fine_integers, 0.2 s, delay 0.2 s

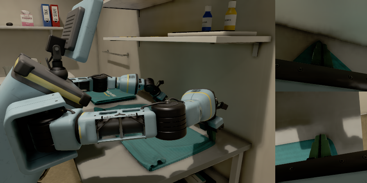R 741 -293 797, 35 0 -94, 1 -100 0, 3. L 854 181 798, 69 0 -72, 0 -100 0, 3. Base. Camera 55 -799 1236, 48 83 -27, 86 -50 0
74053,-29311,79669,30892,177,5598,319,85382,18080,79773,29100,-58,11756,251,0,0,0

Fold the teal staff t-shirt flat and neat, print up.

73902,-29176,79725,30905,179,5600,359,84797,18191,80353,29158,-56,11629,326,-3,0,1
